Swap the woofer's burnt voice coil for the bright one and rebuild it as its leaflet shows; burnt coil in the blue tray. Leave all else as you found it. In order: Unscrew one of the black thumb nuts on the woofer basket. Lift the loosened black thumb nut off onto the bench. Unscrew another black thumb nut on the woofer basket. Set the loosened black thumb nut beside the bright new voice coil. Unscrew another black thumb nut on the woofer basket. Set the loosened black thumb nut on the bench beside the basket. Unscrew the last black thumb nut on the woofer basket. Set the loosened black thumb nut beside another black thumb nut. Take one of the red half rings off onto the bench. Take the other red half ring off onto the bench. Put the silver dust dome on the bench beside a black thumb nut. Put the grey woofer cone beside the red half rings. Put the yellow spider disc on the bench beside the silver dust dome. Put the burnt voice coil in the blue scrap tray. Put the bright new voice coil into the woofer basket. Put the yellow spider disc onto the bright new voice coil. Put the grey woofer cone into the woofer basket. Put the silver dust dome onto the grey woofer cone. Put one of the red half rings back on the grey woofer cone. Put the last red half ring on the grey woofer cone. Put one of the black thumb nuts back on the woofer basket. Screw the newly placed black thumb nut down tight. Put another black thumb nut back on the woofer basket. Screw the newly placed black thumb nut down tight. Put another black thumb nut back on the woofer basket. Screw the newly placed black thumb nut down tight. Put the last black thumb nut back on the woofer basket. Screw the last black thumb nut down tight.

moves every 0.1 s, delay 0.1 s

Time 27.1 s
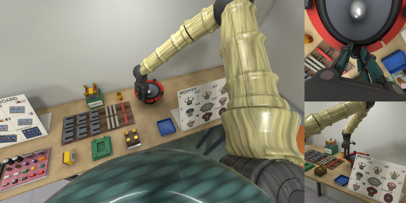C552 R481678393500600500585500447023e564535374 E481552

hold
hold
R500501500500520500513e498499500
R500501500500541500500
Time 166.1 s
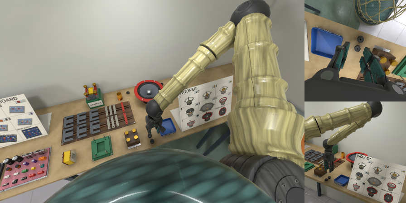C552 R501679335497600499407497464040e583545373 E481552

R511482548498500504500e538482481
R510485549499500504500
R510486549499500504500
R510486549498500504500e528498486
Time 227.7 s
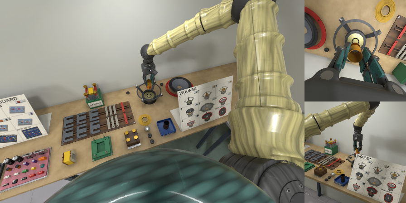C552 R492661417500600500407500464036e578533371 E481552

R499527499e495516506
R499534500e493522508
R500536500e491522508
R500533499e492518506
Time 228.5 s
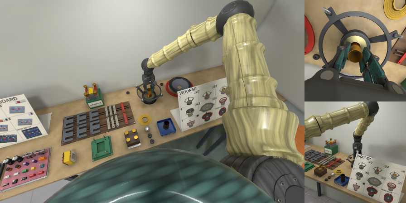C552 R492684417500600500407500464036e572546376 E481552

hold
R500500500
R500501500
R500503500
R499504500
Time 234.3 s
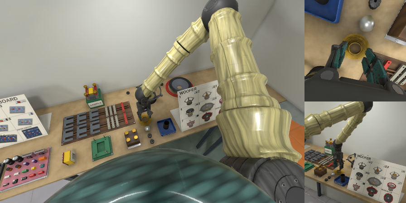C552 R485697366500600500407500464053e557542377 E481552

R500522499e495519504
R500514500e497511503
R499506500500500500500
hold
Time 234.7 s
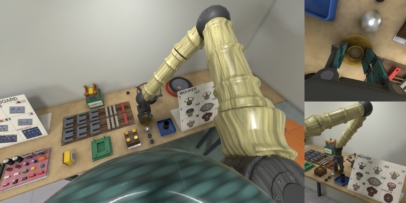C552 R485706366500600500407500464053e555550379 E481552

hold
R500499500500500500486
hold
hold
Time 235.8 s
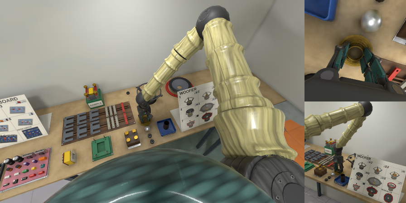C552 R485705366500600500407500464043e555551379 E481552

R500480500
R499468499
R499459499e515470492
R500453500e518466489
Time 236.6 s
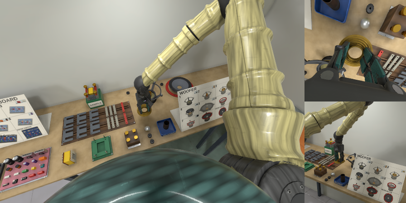C552 R485674370500600500407500464043e565529372 E481552

R507483544e519499496
R507494548e514507500
R506500549e509512503
R507503549501501500500e506514504
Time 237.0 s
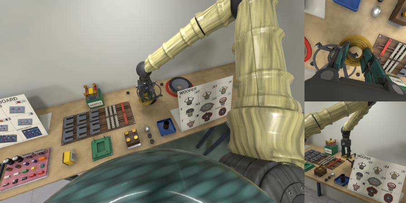C552 R487668389500600499407500464043e573528370 E481552

R507504549e504515504
R506504546e503515504
R505503541e500514504
R504503530e499510503
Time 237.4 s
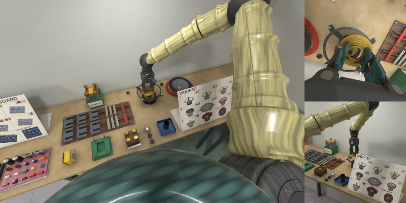C552 R490670410500600499407500465043e576535372 E481552

R502502519
R501500509
hold
hold
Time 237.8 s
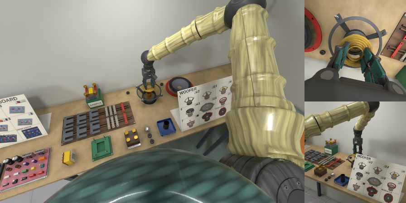C552 R491670417500600500407500465043e575538373 E481552

hold
R499507499
R499516499
R500524500
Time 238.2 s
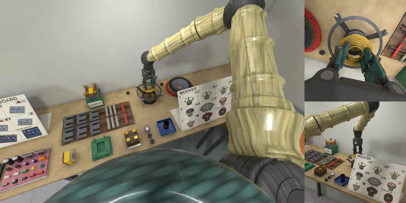C552 R491674417500600500407500464043e574540374 E481552

R500527500e493518506
R500523500e496517505
R501515500
R500507499
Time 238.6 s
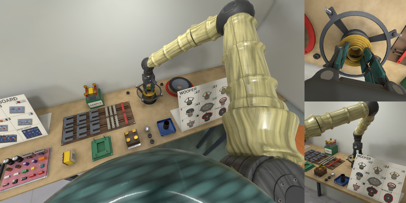C552 R491683417500600500407500464043e572545376 E481552

hold
hold
hold
hold
R501501500
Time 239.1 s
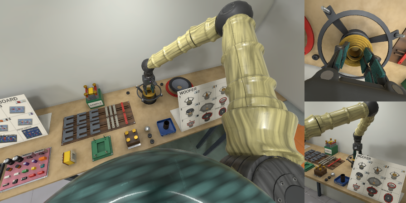C552 R491684417500600500407500464043e571546376 E481552

R501502500
R500504500
R500505500
R500505499
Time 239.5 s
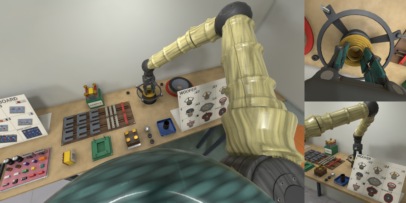C552 R492686417500600500407500465043e571547376 E481552

R500505499
R499504499
R499504500
R499505500
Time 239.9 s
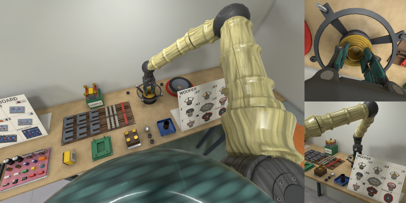C552 R492688417500600500406500465043e570548377 E481552

R500505500
R500504500
R499504499
R499505499
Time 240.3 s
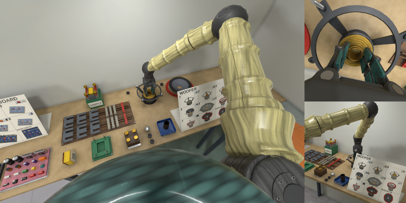C552 R492690417500600500406500465043e569550377 E481552

R500505500
R500505500
R500504499e501506501
R500502499
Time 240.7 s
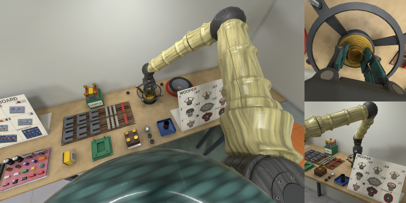C552 R492692417500600500407500464043e569551377 E481552

R500500500
hold
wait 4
R500500500500500500512
hold
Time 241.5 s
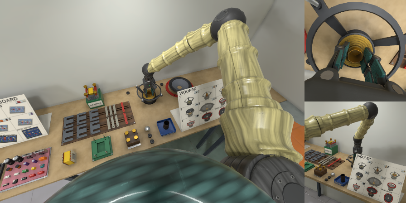C552 R492693417500600500406500465043e569552378 E481552

hold
hold
R499497499
R499488499
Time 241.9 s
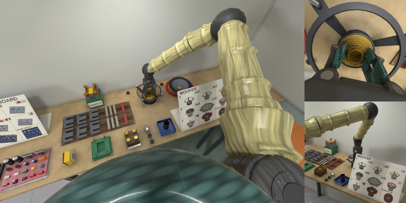C552 R492693417500600500406500465055e569552377 E481552

R500476500
R500462500
R501453500
R507452503e519475490
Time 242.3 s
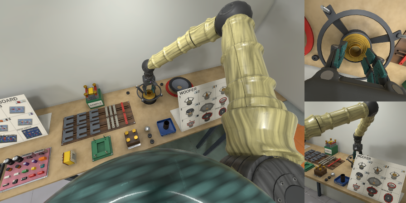C552 R492680417500600500406500465055e573541375 E481552

R516459507499500500497e526482489
R530473513499500501500e534492489
R541489518499500502500
R546502522498500503500
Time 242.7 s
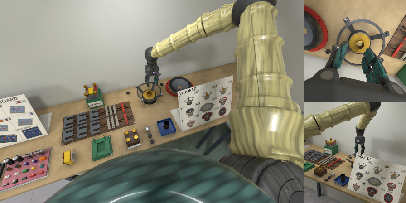C552 R501665422499600500407499464052e587537370 E481552

R547511522498500503497e534517493
R548515522499500502500e532520493
R548515522500500502500e529520493
R547515521500500502500e526520493
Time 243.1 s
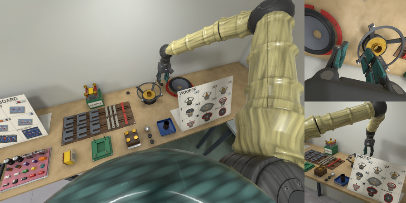C552 R522669432494600497407494464049e601545367 E481552

R547514521499500502496e524520493
R547514521499500502500e522520493
R546515522500500502500e518519494
R547515521500500502500e516521495
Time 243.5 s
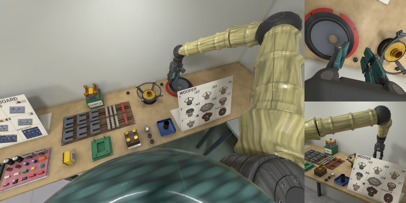C552 R543676442490599496407490464045e611554364 E481552

R547514521499500502496e514521495
R546514521499500502500e511522496
R546515521500501502500
R544514520500501502500
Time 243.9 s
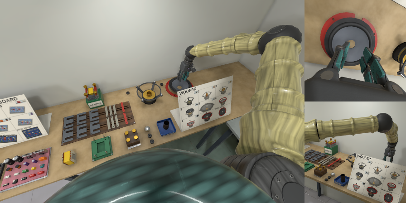C552 R561682450487599494408486465041e615561363 E481552

R540512518500500502497
R530509514
R519505509
R508502503500500500500
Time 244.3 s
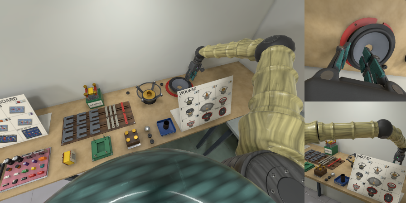C552 R578688459484598493408483465038e616569362 E481552

hold
hold
hold
R498506499
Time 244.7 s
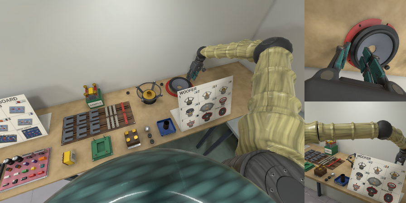C552 R581688460484598493408482465038e616570363 E481552

R497512499
R496517499
R495518499e496512501
R496514498
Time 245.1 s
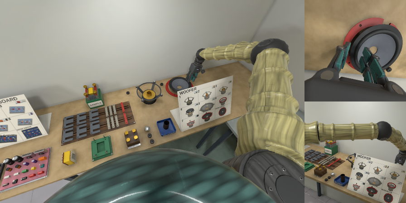C552 R580693459484598493408482465038e614573364 E481552

R498509498
hold
hold
R499499500501500500488
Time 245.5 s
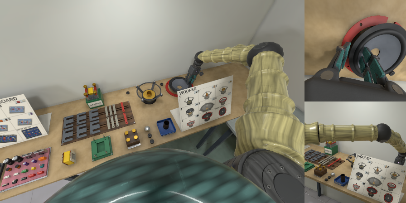C552 R579698459484598493408482465038e613576364 E481552

hold
R500500499500500500500
hold
hold
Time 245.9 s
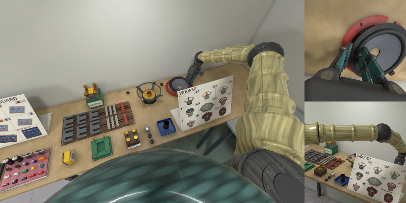C552 R579698459484598494408483465029e613576364 E481552

R499499500500500500496
hold
hold
R500499499
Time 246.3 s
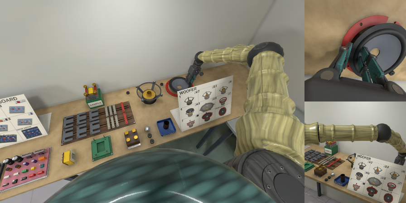C552 R579698459483598494408482465028e613576364 E481552

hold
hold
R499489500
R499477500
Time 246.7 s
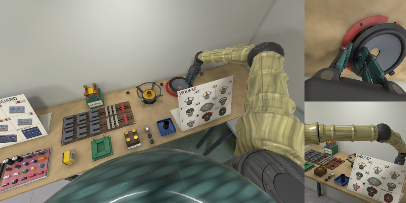C552 R579696459484598494408482465028e613575364 E481552

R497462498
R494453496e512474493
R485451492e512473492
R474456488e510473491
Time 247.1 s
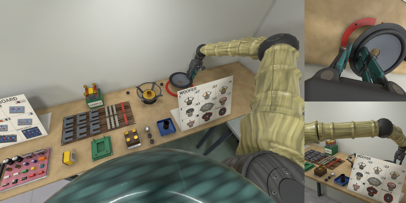C552 R577681458484598494408483465029e617567362 E481552

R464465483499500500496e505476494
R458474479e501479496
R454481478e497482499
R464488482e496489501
